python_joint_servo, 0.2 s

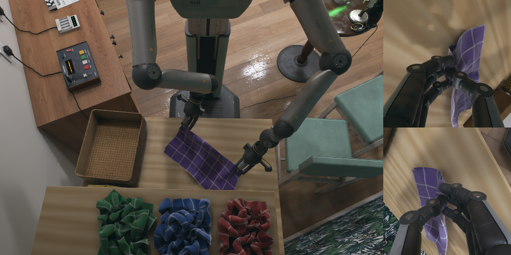R joints 69 0 -130 98 -78 -45 56, 389 -95 821, 40 -27 -88, -72 49 -48, 0, tips 0 -10 145, 23 -3 144, 0 7 148, -23 -4 144. L joints 59 38 -97 76 -31 -8 -112, 600 155 821, 30 -36 -88, 56 -68 47, 0, tips 0 8 144, 23 2 144, 0 -8 149, -23 4 145. Torso joints 883. Base. Camera 885 -29 2008, -38 -3 -93, -3 100 -3
right.servo_j([1.213, 0.001, -2.272, 1.707, -1.370, -0.789, 0.983])
right.gripper.move(0.000)
right.move_thumb(0.000, -0.010, 0.145)
right.move_index(0.023, -0.003, 0.144)
right.move_middle(0.000, 0.007, 0.148)
right.move_ring(-0.023, -0.004, 0.144)
left.servo_j([1.031, 0.663, -1.691, 1.332, -0.538, -0.142, -1.949])
left.gripper.move(0.000)
left.move_thumb(0.000, 0.008, 0.144)
left.move_index(0.023, 0.002, 0.144)
left.move_middle(0.000, -0.008, 0.149)
left.move_ring(-0.023, 0.004, 0.145)
torso.move(0.883)
base.move(0.000, 0.000, 0.000)

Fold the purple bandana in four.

right.servo_j([1.159, -0.052, -2.285, 1.646, -1.388, -0.802, 1.010])
right.move_thumb(0.000, 0.001, 0.140)
right.move_index(0.023, -0.004, 0.144)
right.move_middle(0.000, -0.004, 0.144)
right.move_ring(-0.023, -0.005, 0.144)
left.servo_j([0.994, 0.691, -1.701, 1.339, -0.485, -0.135, -1.980])
left.move_thumb(0.000, -0.002, 0.140)
left.move_index(0.023, 0.003, 0.144)
left.move_middle(0.000, 0.005, 0.144)
left.move_ring(-0.023, 0.005, 0.144)
